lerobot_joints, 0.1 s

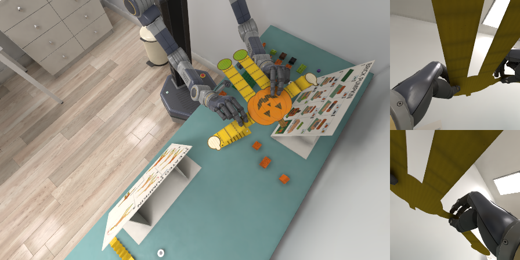R joints -24 39 29 70 132 -18 -143, 738 -118 331, 98 14 -12, 13 -3 99, 7, tips 15 34 124, 23 57 125, 2 54 124, -10 40 61, -21 40 55. L joints 17 41 -43 72 30 18 4, 703 41 336, 88 -47 -10, -13 -4 -99, 0, tips 15 -41 124, 25 -50 125, 5 -52 124, -9 -41 58, -20 -38 54. Torso joints 555. Base. Camera 910 -362 920, -35 14 -93, 47 88 -4
{"right_j1.pos": -24.1, "right_j2.pos": 38.8, "right_j3.pos": 29.2, "right_j4.pos": 70.3, "right_j5.pos": 131.9, "right_j6.pos": -18.2, "right_j7.pos": -143.4, "right_grip.pos": 7, "right_thumb_x.pos": 15.4, "right_thumb_y.pos": 34.0, "right_thumb_z.pos": 123.9, "right_index_x.pos": 23.1, "right_index_y.pos": 57.3, "right_index_z.pos": 125.2, "right_middle_x.pos": 1.8, "right_middle_y.pos": 54.4, "right_middle_z.pos": 124.4, "right_ring_x.pos": -9.8, "right_ring_y.pos": 40.1, "right_ring_z.pos": 60.6, "right_little_x.pos": -21.4, "right_little_y.pos": 39.8, "right_little_z.pos": 54.9, "left_j1.pos": 17.0, "left_j2.pos": 40.9, "left_j3.pos": -43.2, "left_j4.pos": 72.4, "left_j5.pos": 29.7, "left_j6.pos": 18.3, "left_j7.pos": 4.1, "left_grip.pos": 0, "left_thumb_x.pos": 15.1, "left_thumb_y.pos": -41.1, "left_thumb_z.pos": 124.1, "left_index_x.pos": 25.5, "left_index_y.pos": -50.0, "left_index_z.pos": 125.4, "left_middle_x.pos": 4.8, "left_middle_y.pos": -52.1, "left_middle_z.pos": 124.4, "left_ring_x.pos": -9.5, "left_ring_y.pos": -40.9, "left_ring_z.pos": 57.7, "left_little_x.pos": -20.0, "left_little_y.pos": -38.1, "left_little_z.pos": 53.9, "t1.pos": 555.4, "forward.pos": 0.0, "left.pos": 0.0, "turn_left.pos": 0.0}

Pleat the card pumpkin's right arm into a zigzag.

{"right_j1.pos": -24.1, "right_j2.pos": 38.8, "right_j3.pos": 29.2, "right_j4.pos": 70.3, "right_j5.pos": 131.9, "right_j6.pos": -18.2, "right_j7.pos": -143.4, "right_grip.pos": 16, "right_thumb_x.pos": 14.9, "right_thumb_y.pos": 30.6, "right_thumb_z.pos": 123.8, "right_index_x.pos": 23.1, "right_index_y.pos": 61.2, "right_index_z.pos": 125.2, "right_middle_x.pos": 4.0, "right_middle_y.pos": 60.4, "right_middle_z.pos": 125.0, "right_ring_x.pos": -9.8, "right_ring_y.pos": 40.1, "right_ring_z.pos": 61.8, "right_little_x.pos": -20.7, "right_little_y.pos": 38.9, "right_little_z.pos": 58.0, "left_j1.pos": 17.0, "left_j2.pos": 40.9, "left_j3.pos": -43.3, "left_j4.pos": 72.4, "left_j5.pos": 29.6, "left_j6.pos": 18.3, "left_j7.pos": 4.1, "left_grip.pos": 0, "left_thumb_x.pos": 20.0, "left_thumb_y.pos": -72.9, "left_thumb_z.pos": 107.5, "left_index_x.pos": 18.4, "left_index_y.pos": -33.3, "left_index_z.pos": 117.5, "left_middle_x.pos": 5.3, "left_middle_y.pos": -38.4, "left_middle_z.pos": 115.8, "left_ring_x.pos": -9.7, "left_ring_y.pos": -41.1, "left_ring_z.pos": 57.2, "left_little_x.pos": -19.5, "left_little_y.pos": -38.5, "left_little_z.pos": 53.8, "t1.pos": 555.4, "forward.pos": -0.1, "left.pos": 0.1, "turn_left.pos": 0.0}
